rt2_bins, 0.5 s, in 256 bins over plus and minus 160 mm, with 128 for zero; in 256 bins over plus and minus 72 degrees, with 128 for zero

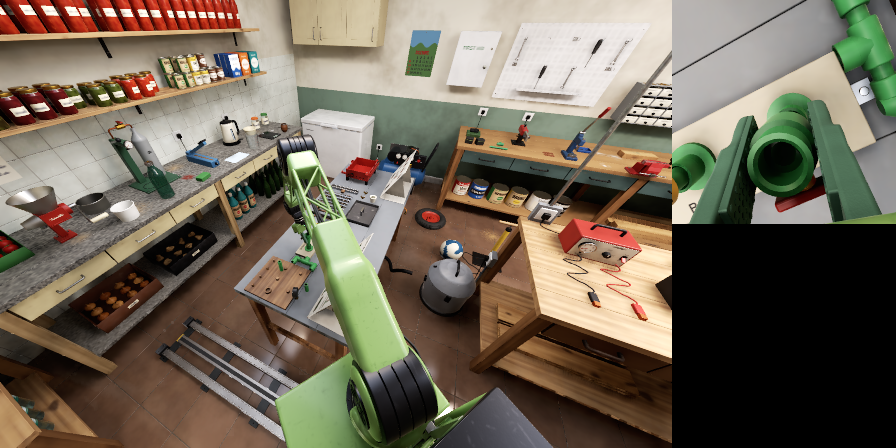R 882 -155 89, -33 -14 -93, -38 92 0, 34. Base. Camera 12 154 1041, 65 -36 -67, -49 -87 0

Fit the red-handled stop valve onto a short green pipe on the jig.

0 128 128 131 128 128 128 108 128 128 128
